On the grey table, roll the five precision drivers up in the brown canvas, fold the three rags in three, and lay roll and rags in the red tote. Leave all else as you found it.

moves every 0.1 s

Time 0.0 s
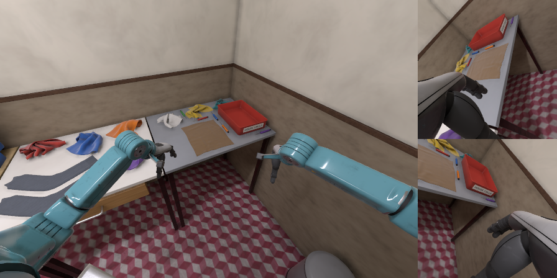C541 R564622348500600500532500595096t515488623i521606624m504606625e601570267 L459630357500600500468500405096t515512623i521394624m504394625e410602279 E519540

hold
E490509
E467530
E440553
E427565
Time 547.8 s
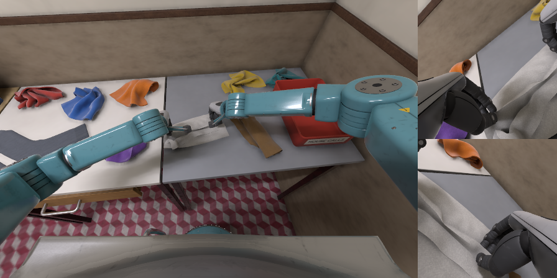C558 R509637356496600500463498593008t516538622i521561624m504563624e578557301 L465628337503600505529504404000t515458622i521445624m504447624e406586274 E500557

Rt500502500m500498500
R500501500500500501500t500502499m500498500
Rt500503499i500498499m500498500
R500501500501500500500i500497499m500498500
R500501500501500500500
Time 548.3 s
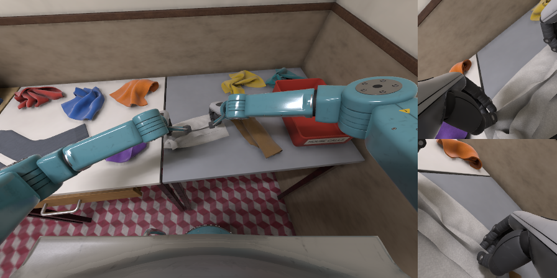C558 R509637355495600501463497593002t516541621i521558623m504559624e579558301 L465628337503600505529504404000t515458622i521445624m504447624e406586274 E500557

Rt500501500i500499500
Ri500499500
Rt500502500
Ri500498500m500499500
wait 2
Rt500503499i500497499m500499500
R500500499
R500497499
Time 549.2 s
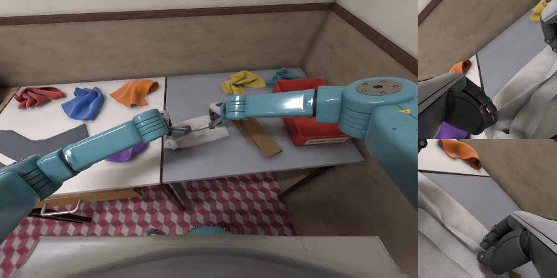C558 R509637355495600502463497593000t516542622i521556624m504557624e579558301 L465628337503600505529504404000t515458622i521445624m504447624e406586274 E500557

R500493498m500499500
R499490497
R499488496
R499487496e503489502
R500488497
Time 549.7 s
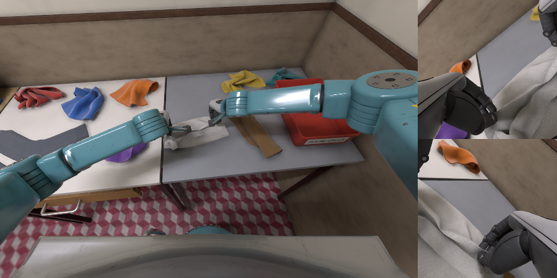C558 R509631353495600502463496593000t516542622i521556624m504557624e581554301 L465628337503600505529504404000t515458622i521445624m504447624e406586274 E500557

R500491498
R499494498
R499497499
hold
hold
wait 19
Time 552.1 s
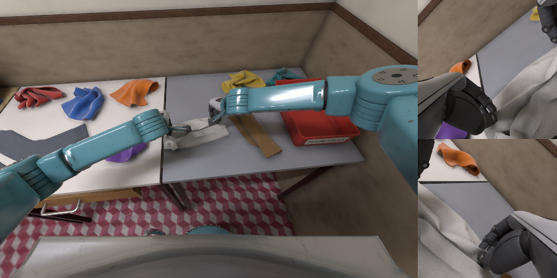C558 R509629353495600502463497593000t516542622i521556624m504557624e582552302 L465628337503600505529504404000t515458622i521445624m504447624e406586274 E500557

R502497497500501500500 L501497499500501500500
R504493494500502500500 L502493497500502500500
R505489492500502500500 L503488495500503500500
R506487490500503500500 L503486494500503500500
R506485488500503500500 L504484493500503500500
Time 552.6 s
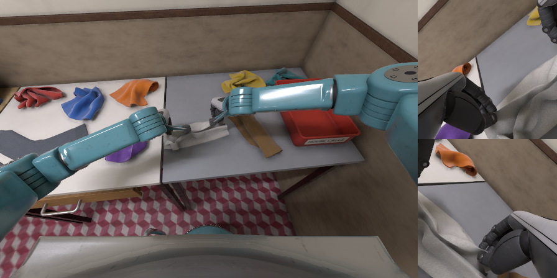C558 R511625349495600502466496594000t516542622i521556624m504557624e585551301 L466624335503600505525504403000t515458622i521445624m504447624e405585275 E500557

R507484486500504500500 L504483492500504500500
R507483486500504500500 L504482492499504500500
R507483486500503500500 L503482492499504500500
R506483486500503500500e508487498 L504482492499504500500
R505483486499503500500e507487498 L504482491500504500500
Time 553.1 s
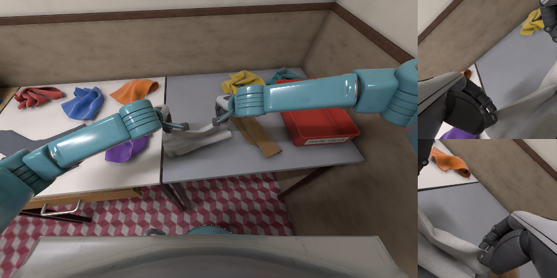C558 R514617343495600503472496596000t516542622i521556624m504557624e592546299 L468616331504600504519504402000t515458622i521445624m504447624e404582276 E500557

R505482485499503500500 L504482490500503500500
R505483485499503499500 L503483489499503500500
R505483485499503499500 L504483489499504500500
R505482485499503500500 L504483490499504500500
R504482485499503500500 L503483490499503500500
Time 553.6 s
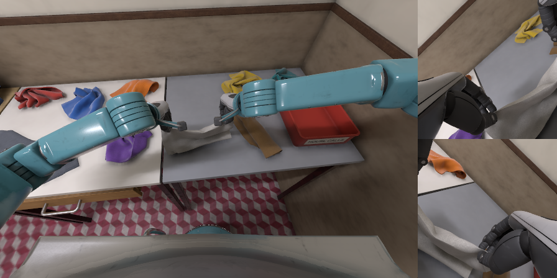C558 R517608335495600502477497597000t516542622i521556624m504557624e596541298 L470607326504600503512503401000t515458622i521445624m504447624e404580278 E500557

R503482486 L503482490499502500500e500492508
R503481487499502500500 L502482491499502500500
R503481488499502500500e501485499 L502482493499502500500
R502480490499502499500 L502481493499502500500
R501480491499502499500 L501481494e500487509
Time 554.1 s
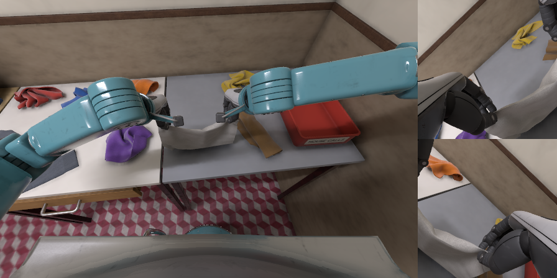C558 R519596327495600501482498598000t516542622i521556624m504557624e598534297 L471595320505600502507502400000t515458622i521445624m504447624e404576282 E500557

R500480492499501500500 L500482496499501500500e497480510
R501482493499501500500 L500484496e496479510
R501485495 L500487497499501500500e498483508
R500489497 L500490498e499487506
R500494499499500500500 L500494499e500493503
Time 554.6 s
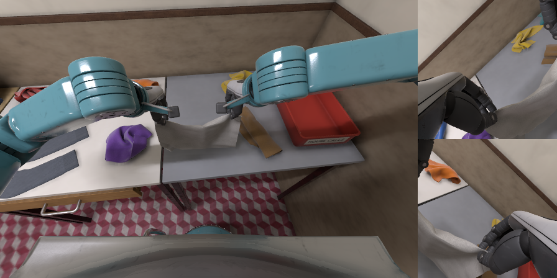C558 R519588324496600500484499599000t516542622i521556624m504557624e598529296 L471588318504600501506501400000t515458622i521445624m504447624e403567286 E500557

Le500497501
hold
hold
hold
hold
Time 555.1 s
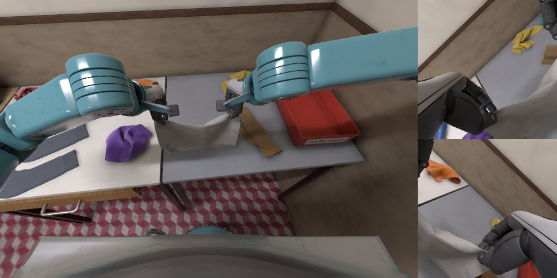C558 R519587324496600499483500599000t516542622i521556624m504557624e599529296 L471587318504600501506500400000t515458622i521445624m504447624e403567287 E500557

hold
hold
hold
hold
hold
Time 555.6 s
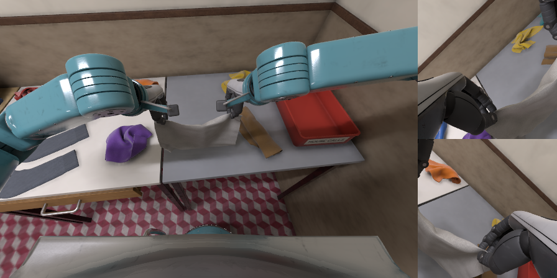C558 R519587324496600499483500599000t516542622i521556624m504557624e599529296 L471587318504600501506500400000t515458622i521445624m504447624e403567286 E500557

hold
hold
hold
hold
hold
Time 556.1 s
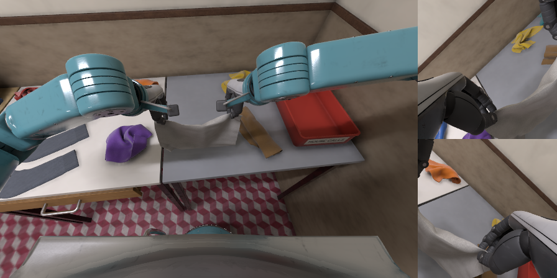C558 R519587324496600499483500599000t516542622i521556624m504557624e599529296 L471587318504600501506500400000t515458622i521445624m504447624e403567286 E500557

hold
hold
hold
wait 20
L500500501
R500499504 L499500504
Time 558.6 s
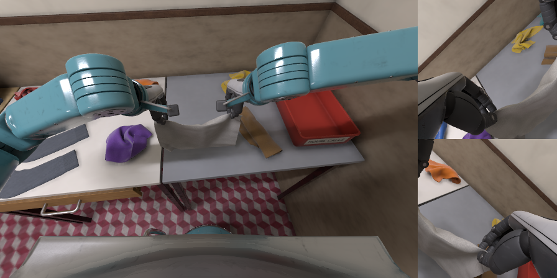C558 R519587324496600499483500599000t516542622i521556624m504557624e599529296 L471587318504600501506500400000t515458622i521445624m504447624e403567286 E500557

R499499508 L498499508e496492501
R499499512 L497499512e494486502
R499499515 L496499515e494489501
R499499518 L496500518e497494500
R499500520 L495499520
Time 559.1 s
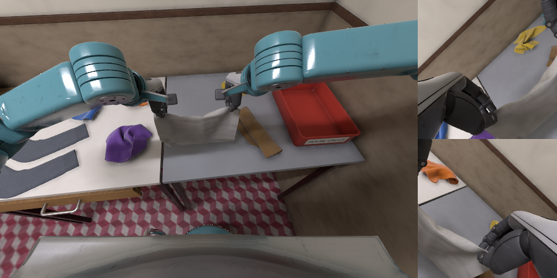C558 R519587331496600499483500599000t516542622i521556624m504557624e598529297 L470587325504600500506500400000t515458622i521445624m504447624e401562287 E500557

R498500521 L496499520
R498500521 L496500520
R498500521 L497500520
R498501520 L498501521
R498501520 L498501521
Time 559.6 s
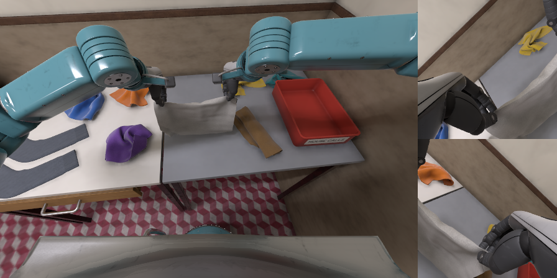C558 R518587341496600499483501599000t516542622i521556624m504557624e595530298 L468587335504600500506500400000t515458622i521445624m504447624e401561288 E500557

R498502520 L498502520
R498503519 L498502518
R498503517 L498503517
R498502513 L498503514
R499502509e494497502 L499503509
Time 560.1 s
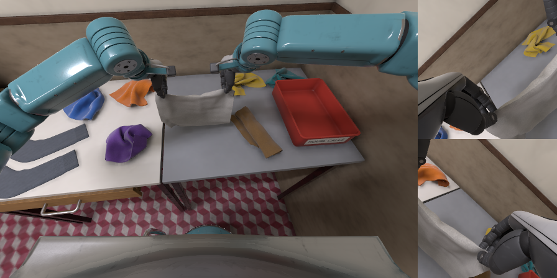C558 R516588351496600499484500599000t516542622i521556624m504557624e591532300 L467588346504600500506500400000t515458622i521445624m504447624e403561289 E500557

R500504503e497499501 L500504503
R501506499 L500507498
R501510494 L501510494
R501512492 L501512492
R501515490 L501514490
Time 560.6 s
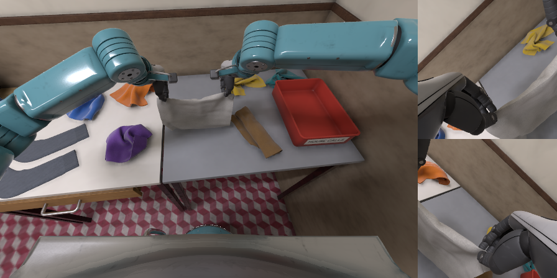C558 R517592351495600499483500599000t516542622i521556624m504557624e591533300 L467592345505600501506500400000t515458622i521445624m504447624e402563288 E500557

R501515489 L501515489
R501515488 L501515488
R502514487 L501514487
R502514486 L502514486
R501513486 L502513486
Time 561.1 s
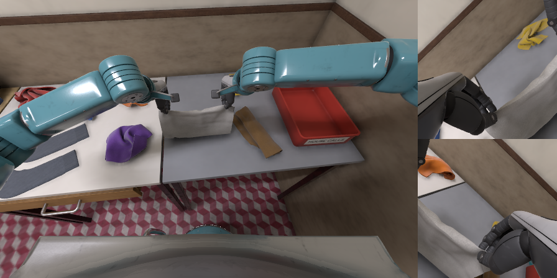C558 R517599344495600499484500599000t516542622i521556624m504557624e593538299 L468599339505600501506501400000t515458622i521445624m504447624e401568284 E500557

R501513486e502504499 L501513486e496504495
R502512485 L501513485
R502512485 L502512485
R502513485 L502512485
R502513485 L502512485
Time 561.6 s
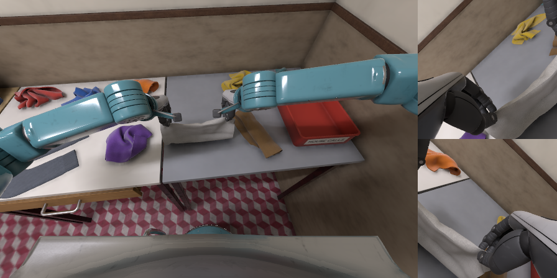C558 R518606337495600499484500599000t516542622i521556624m504557624e595541298 L469606331505600501506501400000t515458622i521445624m504447624e399571281 E500557

R501512485 L501513485
R501512485 L501512485
R502512485 L502512484
R502511484 L502511484
R502511483e501505499 L502510484
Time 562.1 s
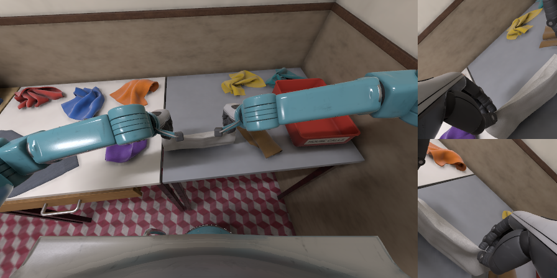C558 R519613328495600499483500599000t516542622i521556624m504557624e597546297 L470613322505600501506501400000t515458622i521445624m504447624e398575277 E500557

R502509483 L502509484
R501508484 L502508484
R502507484 L502507484
R502506485 L501506485e499502497
R501504488 L501504488e500501498
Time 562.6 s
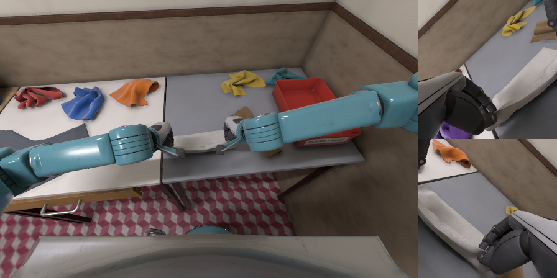C558 R520617319495600499484500599000t516542622i521556624m504557624e598549296 L470617313505600501506501400000t515458622i521445624m504447624e398578275 E500557

R501503491 L501503491e500502498
R500502495 L501502495e501501499
R500501498
hold
hold
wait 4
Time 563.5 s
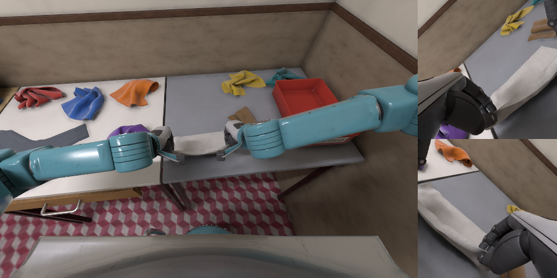C558 R520618317495600499483500599000t516542622i521556624m504557624e598550296 L471618311505600501506500400000t515458622i521445624m504447624e398578274 E500557

hold
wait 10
R500500503 L500500503499500500500
R499500507499500500500 L499500506499499500500
R499500511498500499500 L498500510499499500500
R498500514498500499500 L498501512498499500500
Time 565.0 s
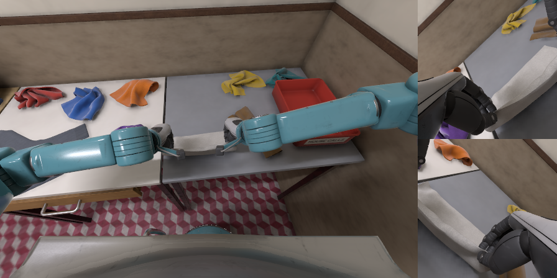C558 R520618320496600497484502599000t516542622i521556624m504557624e597549297 L470618314504600499507499400000t515458622i521445624m504447624e398578275 E500557

R498501516498500500500 L498501514497499500500
R498502517498500500500 L498501516497499500500
R499502517497500500500e495495503 L498502517497500499500
R498503517497500500500e494494504 L498503516497500499500
R498504518497500499500e494498503 L498505516497500500500
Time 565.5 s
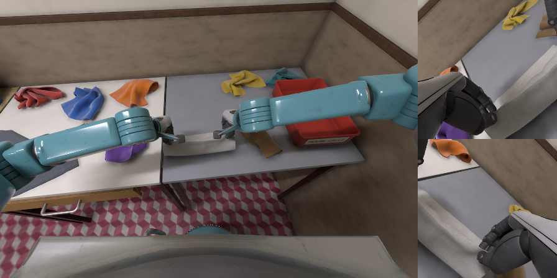C558 R519619329497600492483507598000t516542622i521556624m504557624e595547298 L469619322505600493508492401000t515458622i521445624m504447624e399576277 E500557

R498505518496500499500e493500503 L498506516496500500500
R499506516496500500500e492500503 L498506515496500500500
R498507516497500500500 L498508514496500500500
R499509515496500499500 L499509514496500499500
R499511514495500499500 L499511513496500499500
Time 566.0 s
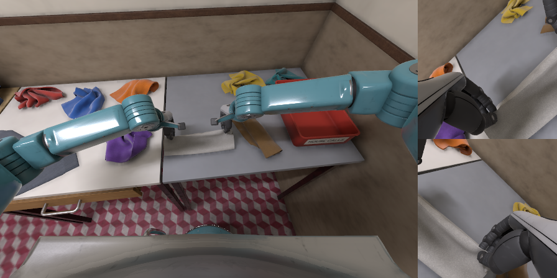C558 R518624337498599484484515597000t516542622i521556624m504557624e590548300 L468624330506599485508484402000t515458622i521445624m504447624e401576279 E500557

R498512514495500499500 L499512512496500500500
R498513513496500500500 L499513510496500500500
R499514510496500500500 L499514508496500499500
R499514508496500499500 L499514507496500499500
R499514506497500499500 L499513505497500500500
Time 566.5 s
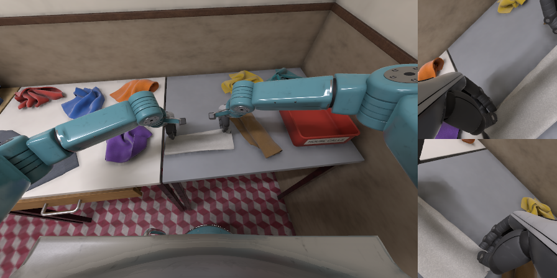C558 R517631342500597476484524596000t516542622i521556624m504557624e585551301 L468631334506597477507477403000t515458622i521445624m504447624e404577281 E500557

R500513505498500500500 L499513504498500500500
R500511503499500500500 L500511502498500500500
R500508502499500500500 L500508501
R500505501 L500505500
R500502500
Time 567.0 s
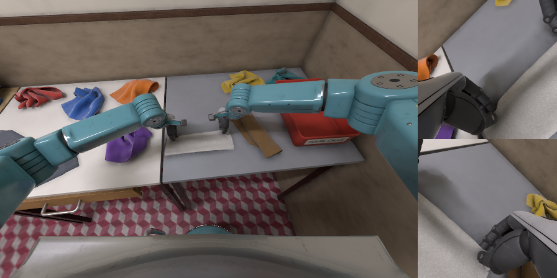C558 R517635344500597474484526595000t516542622i521556624m504557624e582555301 L468635335506597475507475404000t515458622i521445624m504447624e406579281 E500557

hold
hold
R500500502 L500499502i500505499
R499499504t500499501i499500500m500501501 L500499504t501499500i500502499m500499500
R499498504503500500500t499492502i500504501m500504501 L500498504502500500500t500507501i500495500m500493501
R499497503506500500500t499489502i500506501m500506501e502496501 L500497503505500500500t500507502i500495501m500494501
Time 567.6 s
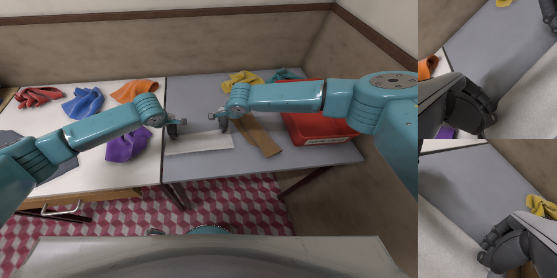C558 R517635345500597474484525595000t516542622i521557624m504557624e582555301 L468635336506597475507475403000t515459623i521445624m504446624e406578281 E500557

R500496503508500501500t500487502i500509501m500508501 L499496503508500501500t500514502i500489501m500489501
R500494504509500502500t500494501i500504501m500503501 L499495504509500501500t500506501i500496501m500496500e495498497
R500492505509500502500t500493500i500507500m500506500 L500492505510500501500t500508500i500493500m500492500e495497498
R499489505509500501500t500497500i500502500m500502500 L500488506510500500500t500501500i500499500m500499500
R498486506509500501500t500493500i500506500m500506500 L500486506509500500500t500506500i500493500m500494500
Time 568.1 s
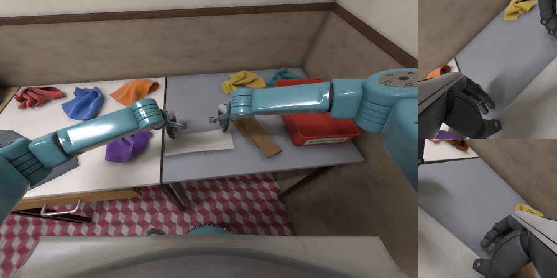C558 R517631347497600491483509598024t515528624i521567625m504566625e585553301 L467631339505600492508492401022t515471624i521435625m504434625e404578280 E500557

R498483508509500502500 L499483507509500501500t500506500i500494500m500495500
R499482509509500502500m500504500 L499482509510500501500
R499482509509500501500 L499482509509500501500
R499488506506500501500 L500489506505500500500
L500496502
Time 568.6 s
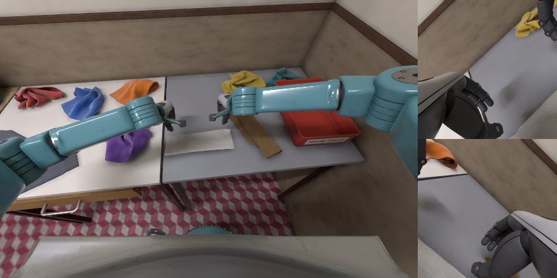C558 R516623352495600506483493598033t515523624i521571625m504571625e588551300 L467623343504600507508507401033t515477624i521429625m504430625e402577280 E500557

hold
L500500500
hold
hold
B504499499
B515495496
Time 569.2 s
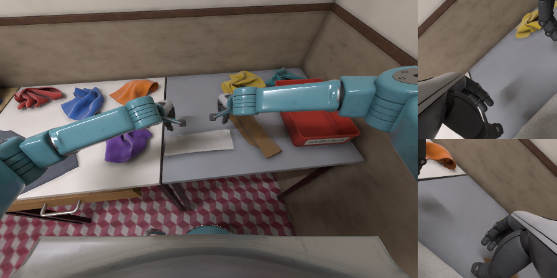C558 R516622352495600506483493598033t515523624i521571625m504571625e588552300 L467622344504600507508507401033t515477624i521429625m504430625e402577280 E500557

B530490493
B543486490
B549484488
B549485488
B542487489
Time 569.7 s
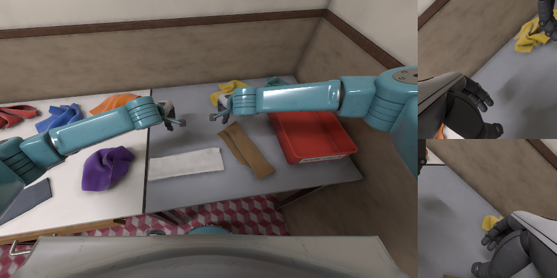C558 R516623352494600506483493598033t515523624i521571625m504571625e587551298 L467623343504600507508507401033t515477624i521429625m504430625e401577277 E500557

B529491492
B513496497
hold
hold
hold
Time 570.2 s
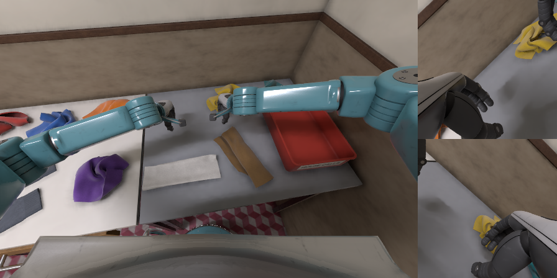C558 R516622352494600506483493598033t515523624i521571625m504571625e588551301 L467623344504600507508507401033t515477624i521429625m504429625e403577280 E500557

hold
hold
hold
R502500507 L501500503
R505501514499500500500 L502501506
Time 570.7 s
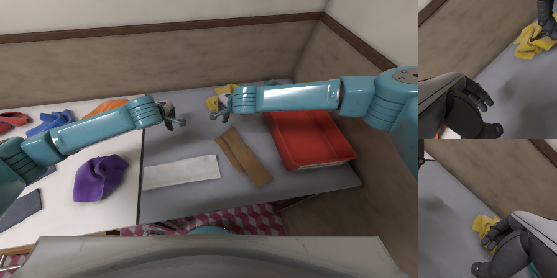C558 R517623354495600506483493598033t515523624i521571625m504571625e588551300 L467623344504600507508507401033t515477624i521429625m504429625e403577280 E500557

R508501521 L502502509
R509501525499500500500 L503502512
R509502527 L504501514
R509504527499500500500 L504502515
R508506525e489500503 L504502515
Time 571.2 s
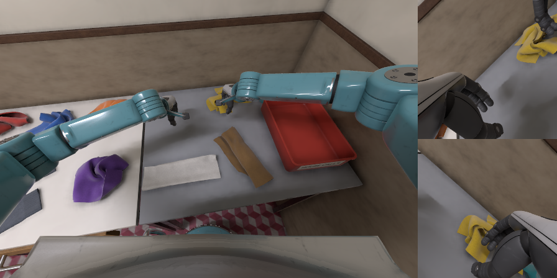C558 R521624367495600504483496599033t515523624i521571625m504571625e585552301 L469624351504600507508507401033t515477624i521429625m504429625e406577283 E500557

R507507523 L504502515499500499500
R505508520500500500500 L504502515
R504509517 L504503515
R502510515 L504503515
R500512512500500500500 L504502515
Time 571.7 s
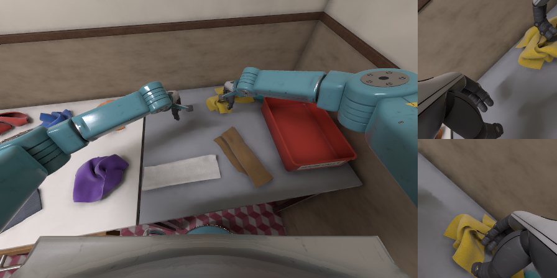C558 R523628376495600503483496599033t515523624i521571625m504571625e578554302 L471625358505600506508505400033t515477624i521429625m504429625e412576286 E500557

R500516508 L503502514
R500518506 L503501512
R500516503 L503501510
R500512501 L502501508
R500507500
